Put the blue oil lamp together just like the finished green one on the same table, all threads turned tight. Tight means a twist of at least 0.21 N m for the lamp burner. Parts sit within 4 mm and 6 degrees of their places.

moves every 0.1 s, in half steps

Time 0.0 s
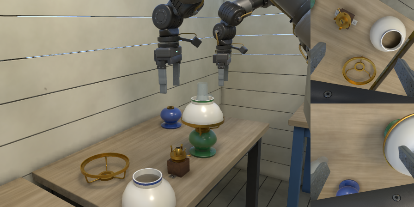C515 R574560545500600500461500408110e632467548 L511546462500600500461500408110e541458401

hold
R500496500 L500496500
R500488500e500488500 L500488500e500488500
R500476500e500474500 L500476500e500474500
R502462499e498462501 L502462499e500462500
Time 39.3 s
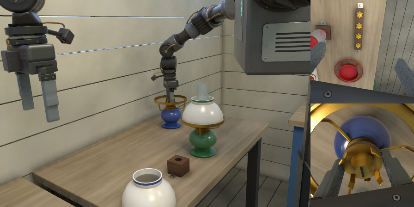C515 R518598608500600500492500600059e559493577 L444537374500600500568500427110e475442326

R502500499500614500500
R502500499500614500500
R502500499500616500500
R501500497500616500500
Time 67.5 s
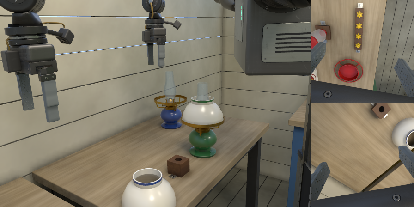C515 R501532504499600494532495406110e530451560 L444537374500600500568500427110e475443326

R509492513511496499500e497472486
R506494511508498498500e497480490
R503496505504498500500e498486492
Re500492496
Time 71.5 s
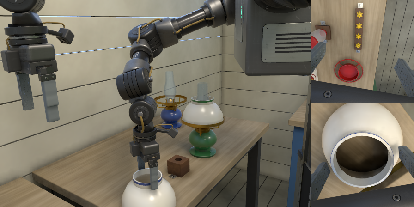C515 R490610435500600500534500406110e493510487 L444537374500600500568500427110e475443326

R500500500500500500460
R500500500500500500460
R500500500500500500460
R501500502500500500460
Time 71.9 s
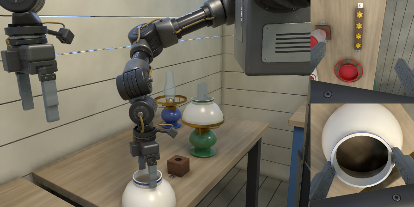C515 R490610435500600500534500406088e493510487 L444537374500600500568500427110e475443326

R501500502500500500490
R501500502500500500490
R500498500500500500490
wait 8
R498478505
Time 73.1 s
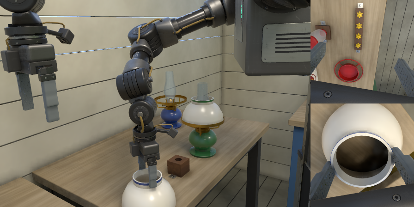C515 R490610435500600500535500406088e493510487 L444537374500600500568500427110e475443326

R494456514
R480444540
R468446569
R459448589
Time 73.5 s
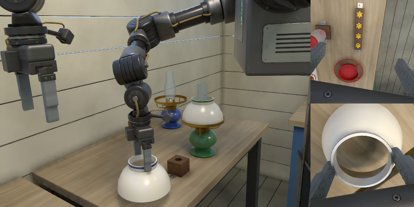C515 R487601442500600500535500406088e491503496 L444537373500600500568500427110e475443326

R453452597
R453454597e506450580
R453454597e510446580
R457452595e514450574
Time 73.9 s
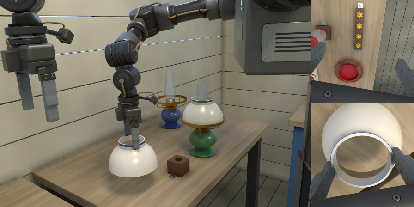C515 R476590464500600500535500406088e492493513 L444537374500600500568500427110e474442326

R462452596e519454576
R468450598e522456572
R472450602e526452572
R476448601
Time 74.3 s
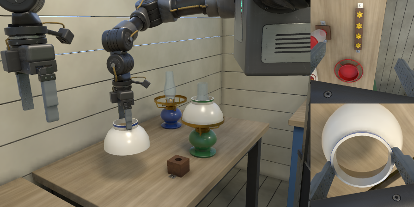C515 R470580484500600500535500406088e497483528 L443537374500600500568500427110e475443326

R480448601
R483448601
R484448603
R490448602
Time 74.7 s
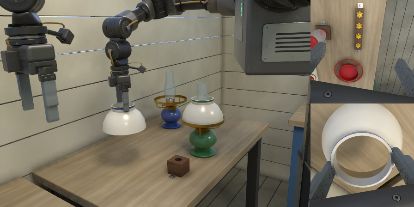C515 R467570505500600500535500406088e505475541 L444537374500600500568500427110e475442326

R498448600e543460552
R505446601e547458552
R511444603e552460552
R514446601e556464552
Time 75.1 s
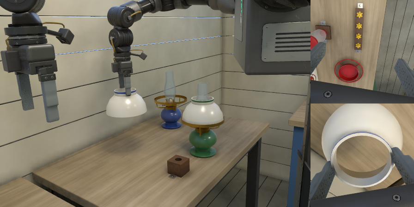C515 R468560526500600500535500406088e515468553 L444537374500600500568500427110e474442326

R516446600e552468543
R521446600e553470540
R527446599e557472540
R536446594e562474540
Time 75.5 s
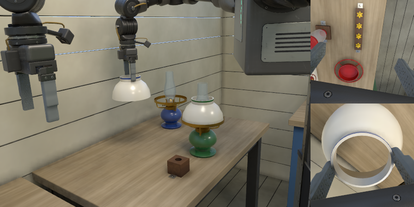C515 R473549546500600500535500406088e527461561 L443537374500600500568500427110e475442326

R544448592e562474537
R549448589e563462530
R552448590e564464528
R553448588e563474526
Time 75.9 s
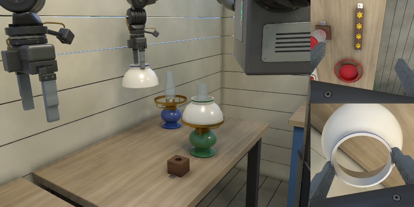C515 R483539564500600500535500406088e540455568 L444537374500600500568500427110e475443326

R552448590e559480523
R553452589
R555454588
R561464586
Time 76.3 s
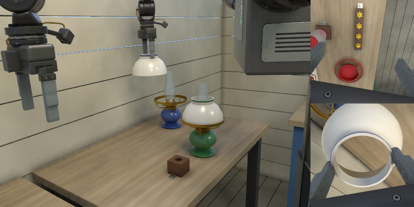C515 R493531580500600500535500406088e552452572 L444537374500600500568500427110e475442326

R567476585
R575486583
R578494581
R577504579
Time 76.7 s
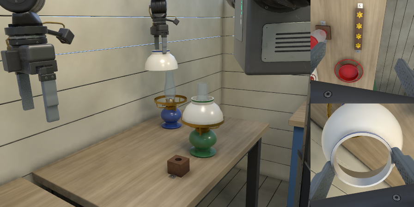C515 R509528599500600499535500406088e563452576 L444537374500600500568500427110e475442326

R567516569
R547546547
R525576526
R509600509
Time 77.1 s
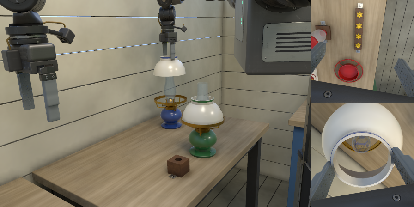C515 R518540607500600500534500406088e570458578 L444537374500600500568500427110e475442326

R501606502e497560511
R499610498e491566509
R502604499e495564507
R502584499e490550503
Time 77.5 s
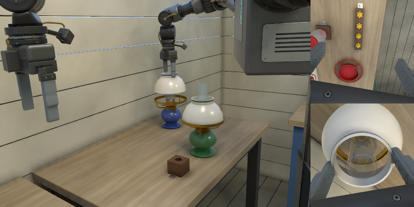C515 R518562608501600500535500406088e568470580 L444537374500600500568500427110e475442326

R499558498e495536503
R498528496
hold
hold
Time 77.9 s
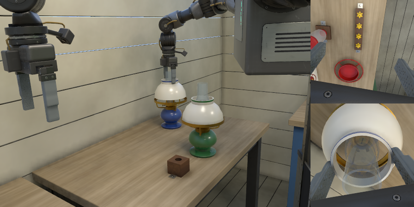C515 R518568607500600500535500406088e567475580 L444537374500600500568500427110e475442326

hold
hold
R500506500
R500514500
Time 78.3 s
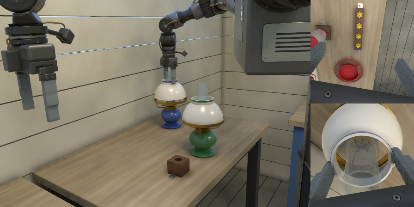C515 R518568607500600500534500406088e567475580 L444537374500600500568500427110e475442326

R500518500
R499514498
R501512497
R501512497e499514498
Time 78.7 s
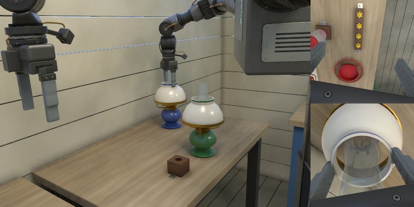C515 R518572607500600500534500406088e566477580 L444537374500600500568500427110e475442326

hold
hold
R500500500
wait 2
R500502500500500500520
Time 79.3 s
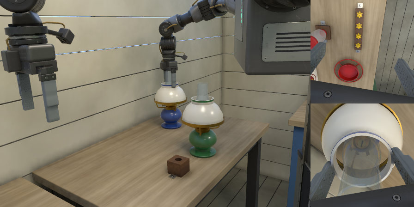C515 R518573607500600500534500406088e566478580 L444537374500600500568500427110e474442326

hold
hold
hold
hold
hold
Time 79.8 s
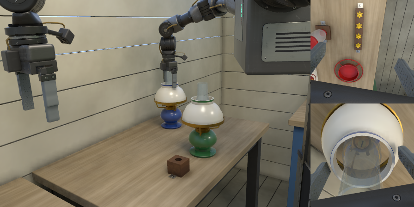C515 R518573607500600500535500406108e566478580 L444537374500600500568500427110e474442326

R502486499
R500462500
R500430500
R500402500
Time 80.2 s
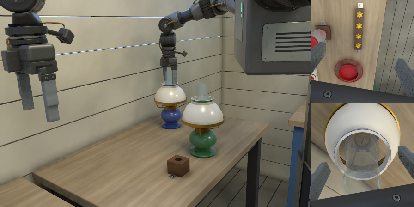C515 R518566607500600500534500406108e568476580 L444537374500600500568500427110e474442326

R498396488
R493410465e515462499
R487436437e512462498
R482462410e508472498
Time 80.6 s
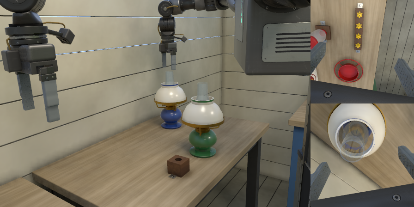C515 R517548601500600500534500406108e572469580 L444537374500600500568500427110e475443326

R479480391e499484498
R479486382e489484497
R479490396
R484492418
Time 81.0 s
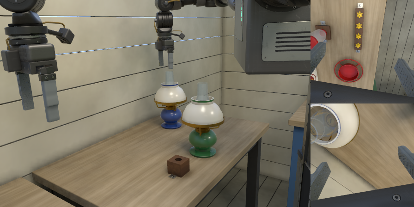C515 R512545580500600501534501406108e571465580 L444537374500600500568500427110e474442326

R491496448
R497498477
R499500494
hold
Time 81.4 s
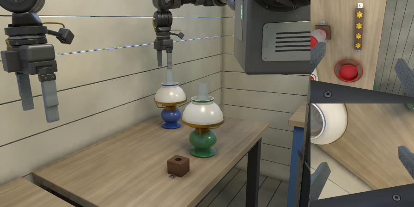C515 R511544573500600500534500406108e569465580 L444537374500600500568500427110e474442326

hold
hold
hold
R499500498
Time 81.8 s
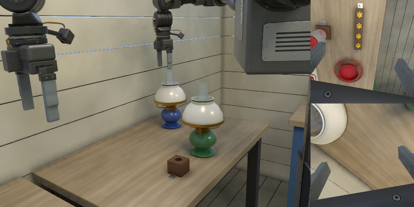C515 R511544573500600500534500406108e569465580 L444537374500600500568500427110e474442326

hold
hold
hold
R500500500
